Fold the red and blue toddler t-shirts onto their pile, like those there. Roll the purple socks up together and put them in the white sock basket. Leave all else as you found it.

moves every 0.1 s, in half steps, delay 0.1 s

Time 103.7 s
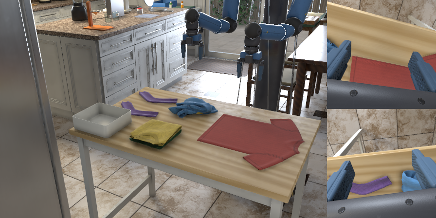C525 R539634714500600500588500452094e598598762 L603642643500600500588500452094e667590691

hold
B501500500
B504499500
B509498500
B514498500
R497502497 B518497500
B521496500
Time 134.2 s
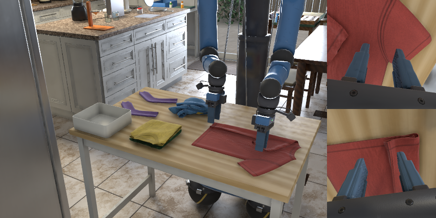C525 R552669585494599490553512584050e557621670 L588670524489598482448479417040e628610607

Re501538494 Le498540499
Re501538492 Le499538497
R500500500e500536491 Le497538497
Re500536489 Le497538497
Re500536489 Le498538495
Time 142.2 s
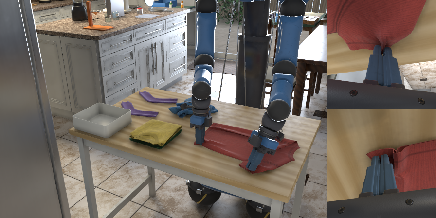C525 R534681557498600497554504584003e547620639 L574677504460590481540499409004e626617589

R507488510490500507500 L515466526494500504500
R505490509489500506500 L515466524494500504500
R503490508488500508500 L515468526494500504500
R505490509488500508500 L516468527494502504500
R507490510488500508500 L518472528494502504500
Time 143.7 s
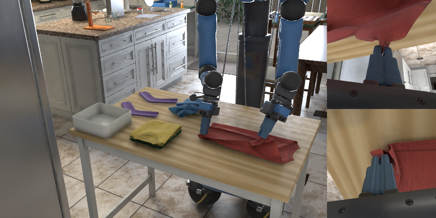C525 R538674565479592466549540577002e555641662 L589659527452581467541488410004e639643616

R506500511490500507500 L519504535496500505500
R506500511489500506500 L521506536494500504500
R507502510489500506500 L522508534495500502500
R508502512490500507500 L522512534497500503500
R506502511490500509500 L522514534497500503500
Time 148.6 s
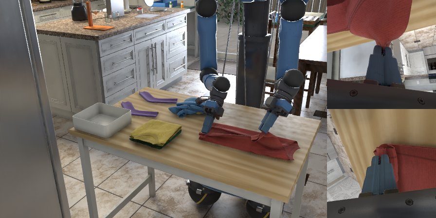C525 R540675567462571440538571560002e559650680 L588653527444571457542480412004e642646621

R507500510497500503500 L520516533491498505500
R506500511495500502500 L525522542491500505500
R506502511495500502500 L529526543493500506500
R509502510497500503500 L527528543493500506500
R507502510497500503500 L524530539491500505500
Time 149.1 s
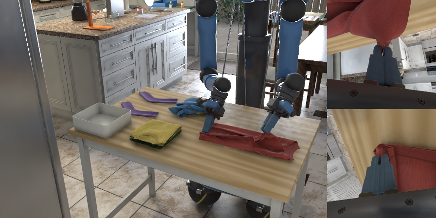C525 R541675569461567437536574557002e559651685 L595659536441565451544475414004e647652638

R505502509494500504500 L522530534489500506500
R507504510494500504500 L520532533490500507500
R506504511495500502500 L518536532490500507500
R505502509495500502500 L519538530489500506500
R505504509496500505500 L518538528490500507500
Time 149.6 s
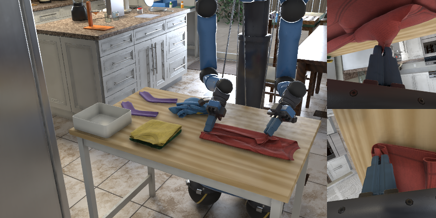C525 R543676572459563435534577553002e559652689 L600667545438557446545470416004e651654652

R504502506497500503500 L510524517494500504500
hold
hold
L500500500
L502500501
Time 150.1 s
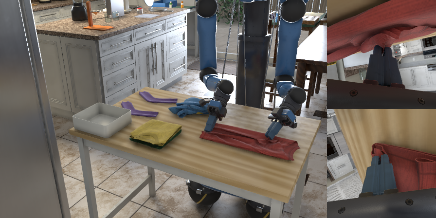C525 R543676573458561433533579551002e559652691 L602672549437553443546467418004e653654660

R501500503 L506498507
R504500506500500500506 L509496515500500500506
L506496511
R500498500500500500508 L503498503500500500516
R499496497 L502500501
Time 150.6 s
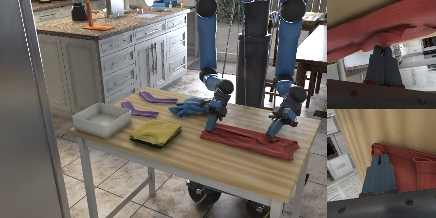C525 R544676574458561433533579552002e560653691 L603672551437553444546467418004e653654662

R499496497500500500506 L500500500500500500518
R498496499
R498494499 L501498503
R501494503506500496500 L502496505506500496500
R505492509514500493500 L504494506512500492500
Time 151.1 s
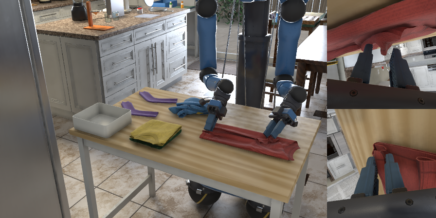C525 R543675573458561433533579552016e559652691 L604672551437553444546467418030e653654662

R509490515516500489500 L505488509515500491500
R513488519516500489504 L508484512515500491500
R517488525516500489500 L511480516515500491500
R518486528515500491500 L511478516512500492500
R512490518509500495500 L507486510507500494500
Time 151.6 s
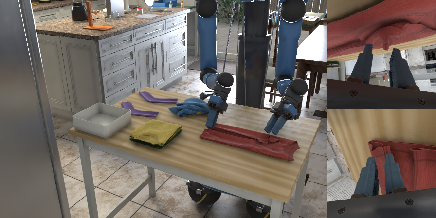C525 R546673577464573442540568562016e560652688 L605669554441564451544475414030e652654658

hold
L500500500
hold
hold
hold
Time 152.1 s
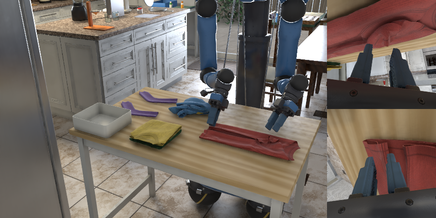C525 R548672580465576445541565564020e560652688 L606667555443567453543476413030e652654657

R500498500 L500500500
R500494500e501494498 Le499494502
R500486500e501486498 Le500486504
R500480500e500480500 L500502500e501480507
R500476500e500474500 Le500474509
R500470500e500468500 Le502470510
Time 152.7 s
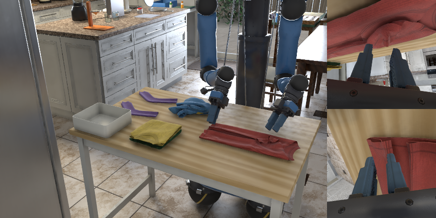C525 R548668580465576445541565564020e560649687 L606667555443567453543476413030e652652658

R500466500e500464500 Le502464510
R499462502e500462500 Le502462510
R499460502e500460500 Le500460509
R500460500e500460500 Le501460507
R500460500e501460498 Le501460507
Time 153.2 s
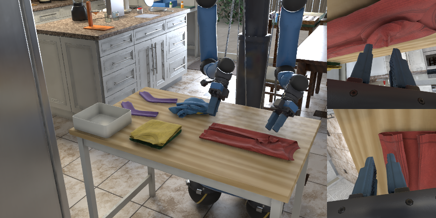C525 R548658580465576445541565564020e560639688 L606667555443567453543476413030e653642660

R500460500e501460498 Le500460504
R500462500e500460500 Le500460504
R500466500e500464500 Le501464503
R500470500e500470500 L499498502e499470502
R500474500e500476500 Le500476500
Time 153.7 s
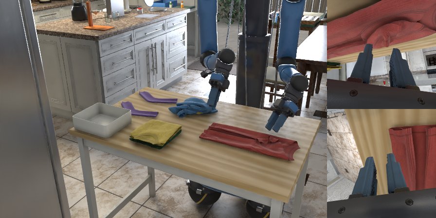C525 R548648580465576445541565564020e560629687 L606667555443567453543476413030e653631661

R500480500e500480500 Le500482500
R500488500e500488500
R500494500e500494500
hold
hold
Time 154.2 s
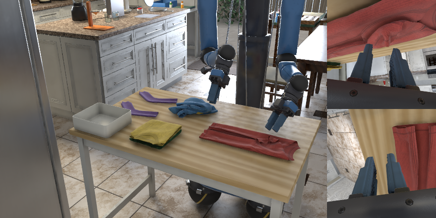C525 R548644580465576445541565564020e560624687 L606667555443567453543476413030e653627662

R488498517501504498500 L497498492509506491503
R475498532502506496500 L495498482515512481505
R470502537502508496500 L492498479517512477500
R468502536501510498500 L491500481517512477500
R468500536501510498500 L493498482515512476500
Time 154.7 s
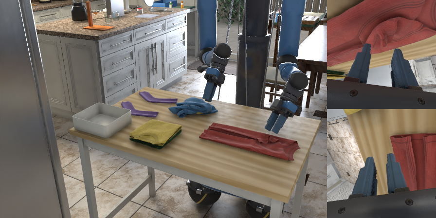C525 R543644586464577447546563563020e559625692 L605667552450579465533480408035e651627652

R469500539501508498500 L494498484515512476505
R469500541501508498500 L495500487517512477500
R468500538500508496503 L495500487518514475500
R468500538500510496500 L495498487518514475500
R468500538501510498500 L494498489517512477505
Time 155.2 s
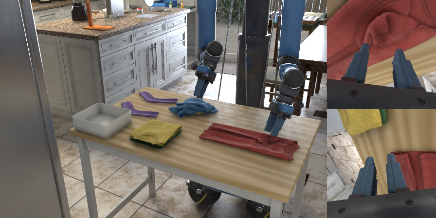C525 R534645597463579451552562559020e557626700 L603667547466593483518489402040e646624635

R467500540501508498500 L495500491517512477500
R466500542501508498500 L497500492517512477500
R466500542501510498500 L499498493515512476500
R467502540502510496500 L498498495515514476505
R467502540502508496500 L497500497517514477500
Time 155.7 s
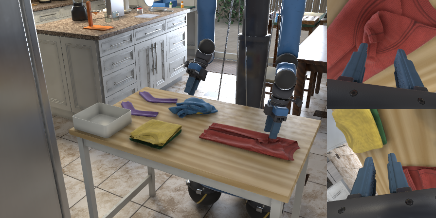C525 R525645608460580454559560554023e557627708 L602667545487599501505502400050e638618620

R466502542501508498500 L498500499516510479500
R465500544499510497500 L500506500508506486500
R465500544499510497500 L500512500502502496505
R464498545501510498500 L501520503500500500500
R462500546502510496500 L501528503
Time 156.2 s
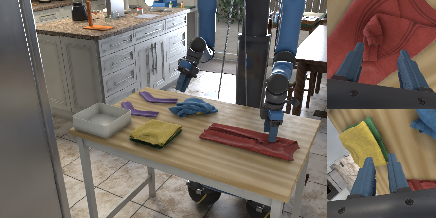C525 R515645620459581458565558549023e559627715 L602669545500599511499511401055e633612612

R463502545502510496500 L500532504
R463502545501510498503 L500532504500500500505
R463500545501510498500 L500524504
R464500545502510496500 L500516504
R466498542500510496500 L500508511
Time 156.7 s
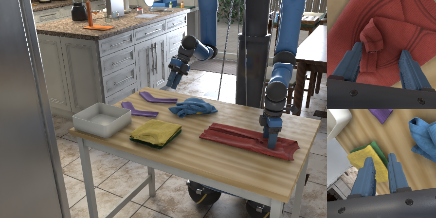C525 R505646632458583462571556543026e563626720 L602677546500599511499511401060e633613613

R467500540501510498500 L499502517
R467502540501510498500 L500498524
R469500539501508498500 L501500531
R470500537501508498500 L500500535
R468500536501508498500 L500500539
